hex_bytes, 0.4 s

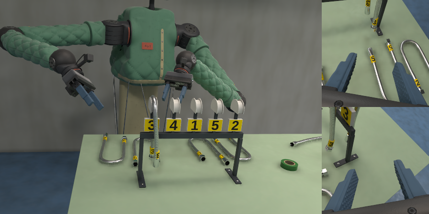R -194 280 888, 65 53 -55, -31 -47 -82, 56. L 66 303 1098, -26 64 -73, -94 0 34, 56. Camera 522, 2 30 95, 100 -7 0

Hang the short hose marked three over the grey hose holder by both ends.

81B7DF77281D81E8957E37FB7F378A8008008007E3
